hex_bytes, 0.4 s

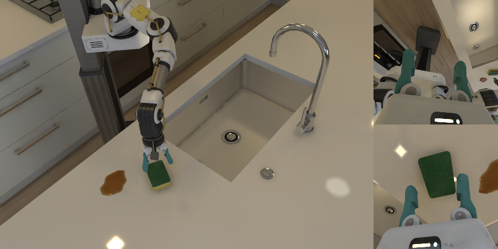R -145 921 686, 4 97 -25, -92 -6 -38, 72. L 94 556 1410, 0 100 0, 7 0 -100, 72. Camera 1913, -4 73 68, 100 5 0

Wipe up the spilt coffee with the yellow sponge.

80984384B7E47E58160008037FB801800800800000
